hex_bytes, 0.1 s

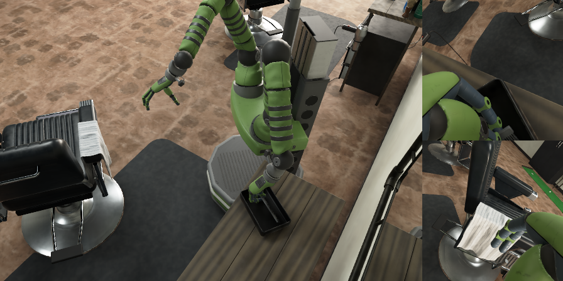R -206 1071 1144, 0 100 0, -98 0 -19, 118, tips 15 -28 141, 23 110 144, 6 110 144. L 228 1201 740, 25 96 11, 88 -27 39, 2, tips 16 -30 147, 23 -47 144, 6 -47 144. Camera 2048, 1 75 66, 100 -2 0

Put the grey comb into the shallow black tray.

8008008008008008000008008008008008008008008008007FA7FA7FE800800800FFF7F986680680E7C28237FA7D9813
